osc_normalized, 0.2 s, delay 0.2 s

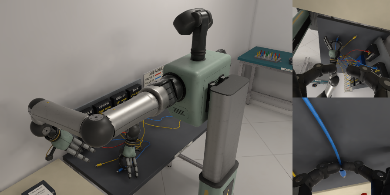R 353 220 7, 1 40 -92, -98 18 7, 1, tips 0 -11 129, 23 96 134, 0 8 131, -23 94 136. L 345 500 330, 8 -55 -83, 99 15 0, 17, tips 0 18 128, 23 -100 131, 0 -16 131, -23 -100 131. Base. Camera -517 976 1077, 59 -65 -47, -75 -66 -2

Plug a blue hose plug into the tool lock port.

[-0.163, -0.098, 0.137, -0.078, 0.041, -0.235, 0.99, 0.000, -0.009, 0.006, 0.000, -0.014, 0.006, 0.000, 0.015, 0.014, 0.000, -0.031, 0.019, 0.000, 0.000, 0.000, 0.000, 0.000, 0.000, 0.73, 0.000, 0.000, 0.000, 0.000, 0.000, 0.000, 0.000, 0.000, 0.000, 0.000, 0.000, 0.000, 0.000, 0.000, 0.000]
